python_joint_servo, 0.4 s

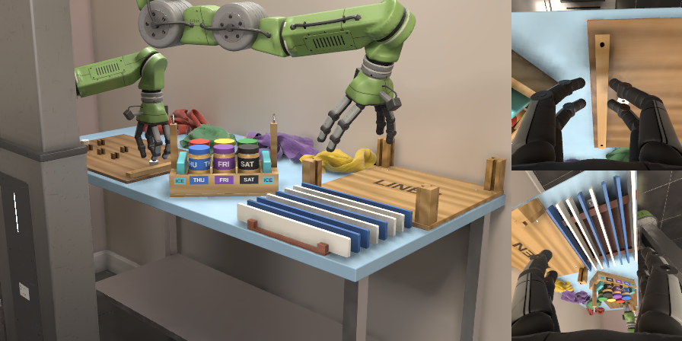R joints 70 16 62 22 130 153 -112, 290 -607 222, 11 33 -94, -95 31 0, 126, tips 18 -74 147, 18 74 147, -18 74 147, -18 -74 147. L joints -29 -26 13 115 134 128 70, 282 83 64, 0 0 -100, 5 100 0, 34, tips 18 25 147, 18 -25 146, -18 -25 146, -18 25 147. Torso joints 843. Base. Camera -818 -1402 532, 69 67 -27, 70 -71 0
right.servo_j([1.216, 0.272, 1.079, 0.379, 2.261, 2.668, -1.950])
right.gripper.move(0.126)
right.move_thumb(0.018, -0.074, 0.147)
right.move_index(0.018, 0.074, 0.147)
right.move_middle(-0.018, 0.074, 0.147)
right.move_ring(-0.018, -0.074, 0.147)
left.servo_j([-0.510, -0.450, 0.230, 2.006, 2.342, 2.241, 1.230])
left.gripper.move(0.034)
left.move_thumb(0.018, 0.025, 0.147)
left.move_index(0.018, -0.025, 0.146)
left.move_middle(-0.018, -0.025, 0.146)
left.move_ring(-0.018, 0.025, 0.147)
torso.move(0.843)
base.move(0.000, 0.000, 0.000)

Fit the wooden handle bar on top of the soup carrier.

left.servo_j([-0.488, -0.469, 0.198, 2.017, 2.386, 2.167, 1.302])
left.move_thumb(0.018, 0.026, 0.147)
left.move_index(0.018, -0.026, 0.146)
left.move_ring(-0.018, 0.026, 0.147)
